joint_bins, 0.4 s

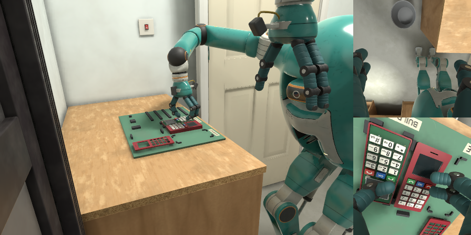R joints 112 84 -89 116 -79 73 119, 456 -249 42, -4 8 -100, -43 90 9, 47, tips 0 -33 130, 12 32 130, -12 31 131. L joints 137 84 -81 117 -61 97 -26, 414 217 243, 0 0 -100, 0 -100 0, 126, tips 0 75 145, 12 -74 147, -12 -74 147. Torso joints 384. Base. Camera 735 570 354, -27 -90 -33, -95 31 -5

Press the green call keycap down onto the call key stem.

131 125 118 126 124 118 165 96 128 128 128 128 128 128 128 128 128 129 128 128 128 128 128 128 255 128 128 128 128 128 128 128 128 128 127 128 128 128
